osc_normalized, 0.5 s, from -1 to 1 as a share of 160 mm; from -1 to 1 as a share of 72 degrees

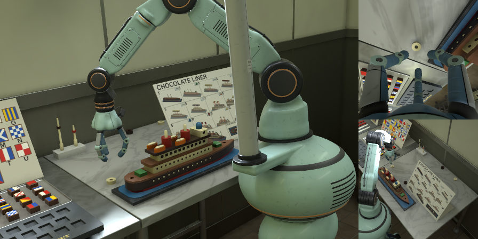R 378 369 922, -2 1 -100, -100 8 2, 46, tips 0 -31 146, 27 15 146, -27 16 146. Base. Camera -777 988 1430, 75 -59 -30, -63 -77 -6

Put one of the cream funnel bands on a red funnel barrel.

[0.019, 0.034, -0.293, -0.009, -0.003, 0.059, 0.34, 0.000, 0.000, 0.000, 0.000, 0.000, 0.000, 0.000, 0.000, 0.000, 0.000, 0.000, 0.000]
